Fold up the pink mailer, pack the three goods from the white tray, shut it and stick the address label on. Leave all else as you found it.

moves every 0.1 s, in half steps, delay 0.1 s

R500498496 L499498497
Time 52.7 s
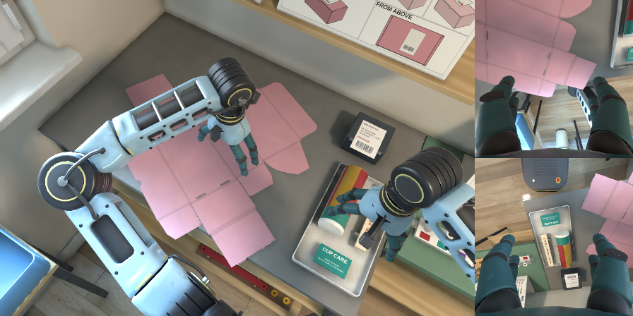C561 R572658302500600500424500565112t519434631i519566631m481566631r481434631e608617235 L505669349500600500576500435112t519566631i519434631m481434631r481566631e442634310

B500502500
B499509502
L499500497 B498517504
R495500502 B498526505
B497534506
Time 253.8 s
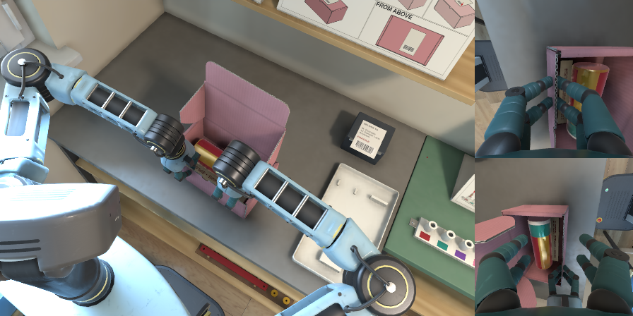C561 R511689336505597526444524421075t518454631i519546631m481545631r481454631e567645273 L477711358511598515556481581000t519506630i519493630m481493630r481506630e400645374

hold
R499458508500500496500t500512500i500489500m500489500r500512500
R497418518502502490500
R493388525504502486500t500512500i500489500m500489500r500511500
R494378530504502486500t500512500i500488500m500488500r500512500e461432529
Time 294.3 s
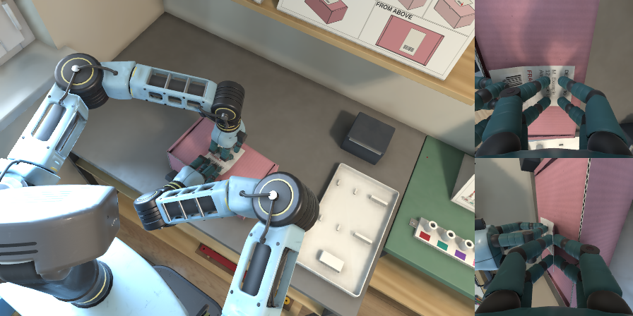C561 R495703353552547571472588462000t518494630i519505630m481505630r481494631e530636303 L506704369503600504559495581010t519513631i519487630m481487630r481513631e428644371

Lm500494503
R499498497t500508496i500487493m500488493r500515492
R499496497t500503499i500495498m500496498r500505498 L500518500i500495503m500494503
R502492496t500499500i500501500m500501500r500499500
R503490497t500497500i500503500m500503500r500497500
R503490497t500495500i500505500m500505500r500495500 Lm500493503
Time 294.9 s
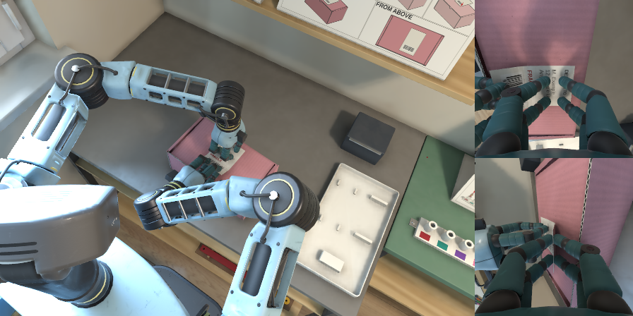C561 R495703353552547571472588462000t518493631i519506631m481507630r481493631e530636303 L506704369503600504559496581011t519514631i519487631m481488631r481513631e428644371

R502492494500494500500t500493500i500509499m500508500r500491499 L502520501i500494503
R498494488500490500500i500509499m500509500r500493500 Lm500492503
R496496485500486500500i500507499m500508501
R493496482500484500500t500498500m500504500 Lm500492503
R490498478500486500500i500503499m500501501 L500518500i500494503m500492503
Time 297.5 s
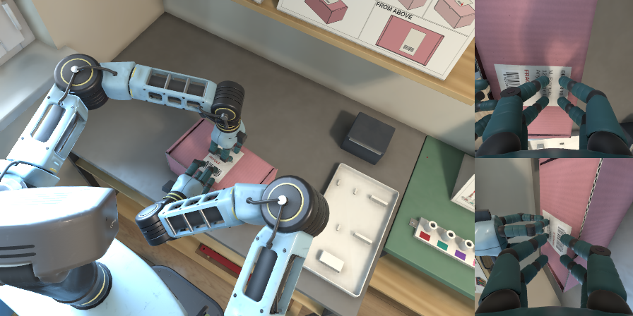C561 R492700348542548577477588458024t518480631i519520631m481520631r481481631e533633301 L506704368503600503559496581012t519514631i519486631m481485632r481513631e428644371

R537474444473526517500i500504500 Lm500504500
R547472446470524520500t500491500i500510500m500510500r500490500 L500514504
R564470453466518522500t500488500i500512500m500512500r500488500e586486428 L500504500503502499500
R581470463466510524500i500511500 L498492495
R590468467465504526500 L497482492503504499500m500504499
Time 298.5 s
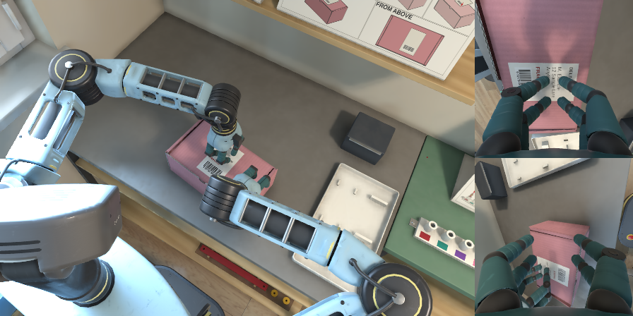C561 R522690330529587539447549430058t518463631i519537631m481537631r481463631e566633267 L503701364504600504560494579012t519514631i519486632m481488631r481513631e426642372

R609482455467502525500 L483512479
R592486459472502520500 L491520490
R559492473e507508453 L495522496
R528496486491500505500e501498478 L498522499
Re500498496
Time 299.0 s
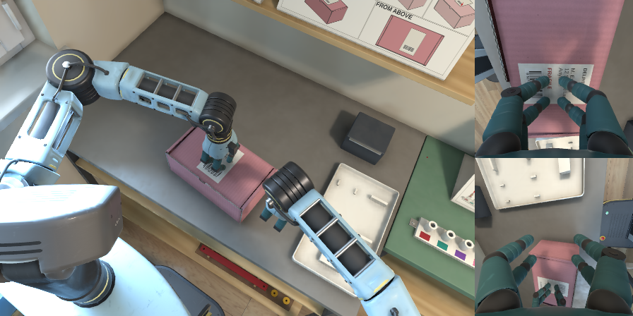C561 R540687322516596522441527424058t518463631i519537631m481537631r481463631e573639247 L501704361503600504560495580012t519514631i519486632m481486631r481513631e424643373

L496500498
L496484498i500499500
L492474492
L484476482
L476488470
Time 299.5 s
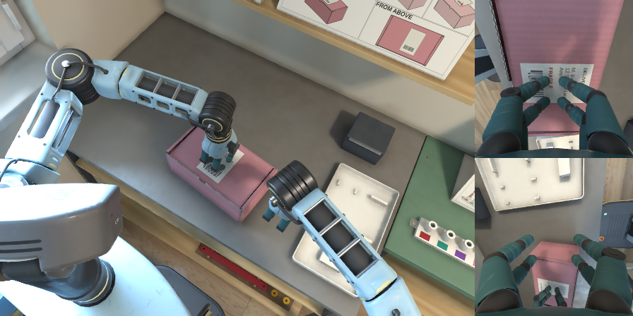C561 R541687322515597521441526423058t518463631i519537631m481537631r481463631e573638246 L500702360503600504560495579012t519514631i519486631m481486631r481513631e424642373

L470498463
L474506469
L483512479
L491518490
L495522496
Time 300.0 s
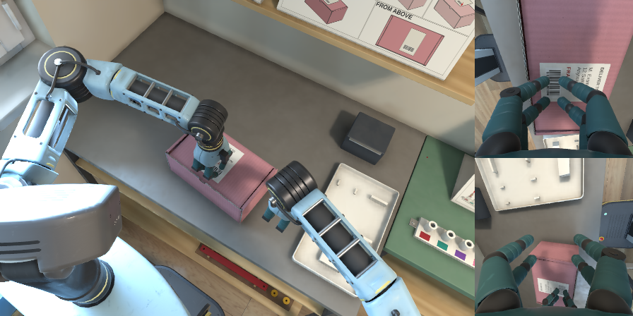C561 R541687322516597521441526423058t518463631i519537631m481537631r481463631e573638246 L496703355504600504560494579012t519514631i519486631m481486631r481513631e421641373

L496520498
L498514499
hold
Lt500499500
Lt500499500
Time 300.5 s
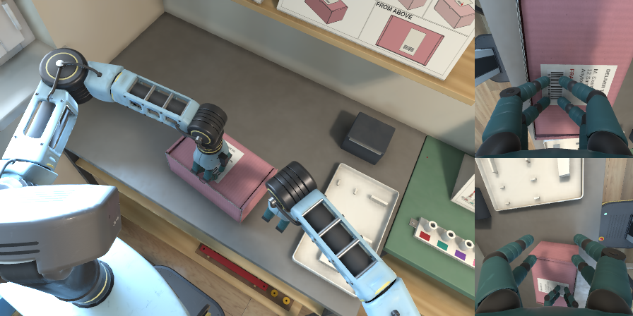C561 R541687322516597521441526423058t518463631i519537631m481537631r481463631e573638246 L496705354503600504560495579012t519514631i519486630m481487631r481513631e421643373

Lt500497499i500505499m500505499r500495499
Lt500495498i500508497m500508497r500492497
hold
Li500504499m500504499r500497499
Lt500504502i500494502m500494502r500506502
Lt500505503i500493503m500493503
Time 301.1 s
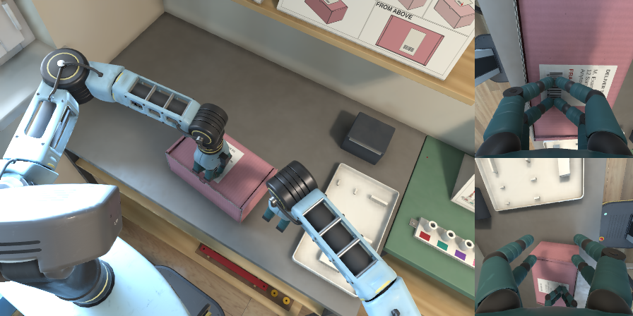C561 R541687322516597521441526423058t518463631i519537631m481537631r481463631e573638246 L496706355503600504561495579001t519510629i519493628m481493628r481507629e421643373

R495498496 Lt500506503i500493503m500492503r500506502
Lt500506503i500494503m500493503r500505502
Li500494502m500493502r500503501
Lt500505502i500494502
Lt500505502i500494502m500494502
Lt500505502
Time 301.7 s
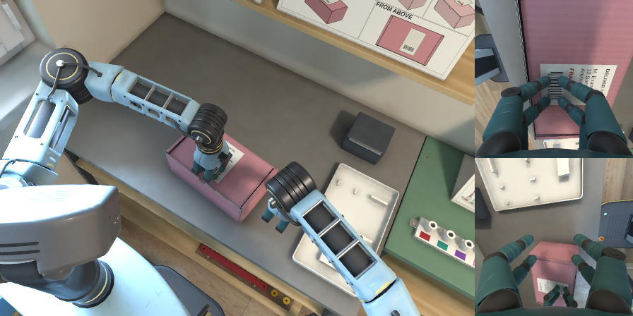C561 R540687322516597521441526423058t518463631i519537631m481537631r481463631e573638246 L496705354503600504560495580009t519513631i519487631m481487631r481514631e421643373

L497504501t500510501i500490501m500490501r500504500
L497482501t500524500i500476500m500476500r500516500
L495456502t500531499i500466499m500466499r500522500
L473438517t500523498i500475499m500476499
L450432535t500506499i500492499m500493499
L428440550t500496500i500503500m500503500
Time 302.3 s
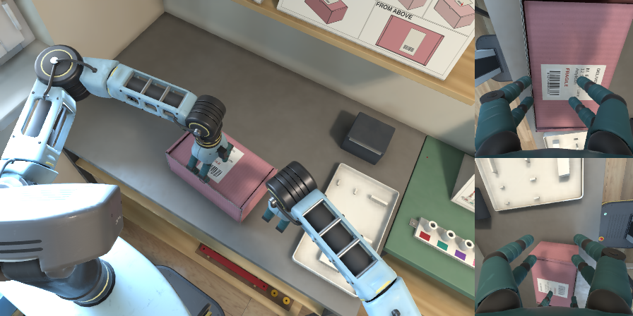C561 R541687322516597521441526423058t518463631i519537631m481537631r481463631e573638246 L494698356504600504560495580069t519543631i519457631m481457631r481534631e419641373

L420446559m500506500
L415460566i500504500e409494498
L412474569
L409484570t500499500
L407488569
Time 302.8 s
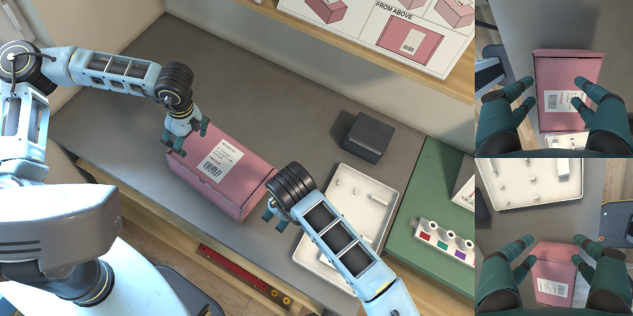C561 R540687322516597521441526423058t518463631i519537631m481537631r481463631e573639246 L478690369504600504560494579059t519538631i519462631m481463631r481537631e401639373

R498498499 L407488569501500503500
L407488569
L407488569
L410490568
L433492549
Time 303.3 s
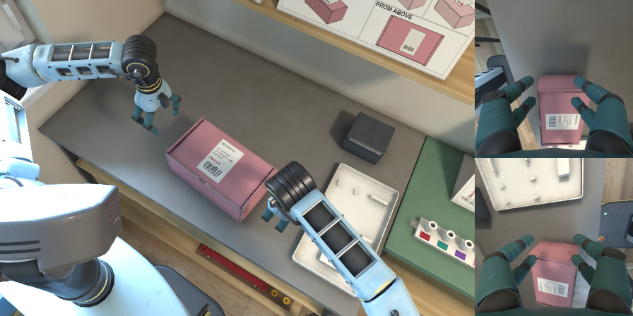C561 R540686322516597521441526423058t518463631i519537631m481537631r481463631e573639246 L459687383504600504561495579058t519537631i519463631m481463631r481537631e383643370

L460496526
hold
hold
hold
hold
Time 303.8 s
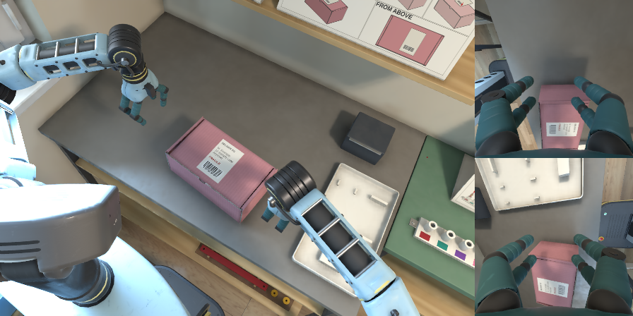C561 R540687322516597521441526423058t518463631i519537631m481537631r481463631e573638246 L452686388503600504561495579058t519537631i519463631m481463631r481537631e377645367

hold
hold
hold
hold
hold
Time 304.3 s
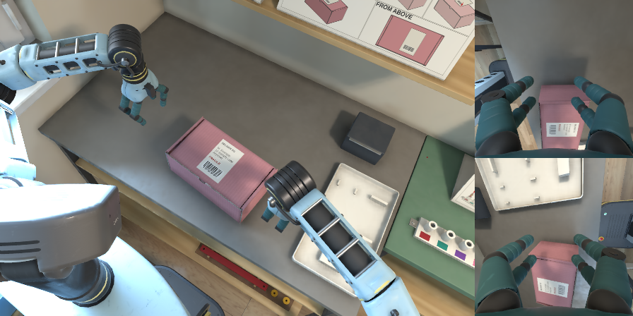C561 R540687322516597521441526423058t518463631i519537631m481537631r481463631e573638246 L452686388503600504561495579058t519537631i519463631m481463631r481537631e377645367

hold
hold
hold
hold
hold
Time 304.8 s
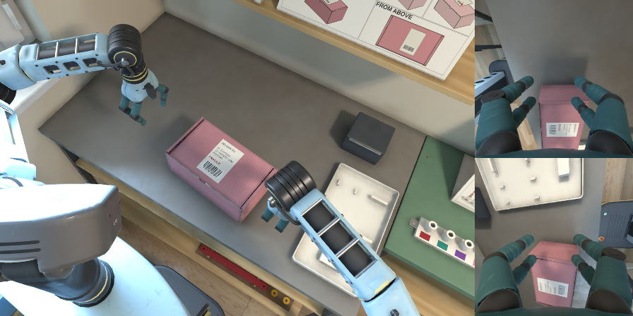C561 R540687322516597521441526423058t518463631i519537631m481537631r481463631e573638246 L452686388503600504561495579058t519537631i519463631m481463631r481537631e377645367

done
